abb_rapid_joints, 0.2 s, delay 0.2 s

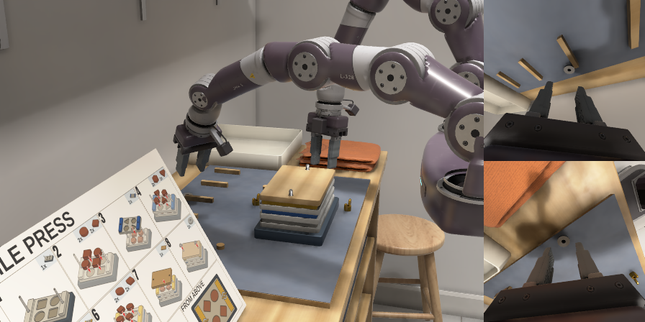R joints 20 19 35 102 16 25 -99, 396 -286 58, 5 10 -99, -90 43 0, 42. L joints -19 64 13 38 18 40 -32, 673 -67 90, 34 -33 -88, 65 76 -3, 42. Torso joints 674. Base. Camera 151 1191 548, 29 -91 -31, -95 -30 -1
T_ROB_R: MoveAbsJ [20.3,19.3,34.6,101.6,15.7,24.7,-99.0], vmax, fine, tool0;
T_ROB_R: g_MoveTo 41.6;
T_ROB_L: MoveAbsJ [-18.8,63.7,12.9,38.2,17.7,40.5,-32.3], vmax, fine, tool0;
T_ROB_L: g_MoveTo 42.2;
Set_torso [673.9];
Set_base [0.0,0.0,0.0];

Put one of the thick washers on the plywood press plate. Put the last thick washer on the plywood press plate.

T_ROB_R: MoveAbsJ [20.3,19.2,34.6,101.7,15.7,24.6,-98.8], vmax, fine, tool0;
T_ROB_L: MoveAbsJ [-19.3,74.0,8.3,30.2,17.5,40.4,-32.6], vmax, fine, tool0;
Set_base [0.1,0.0,0.0];
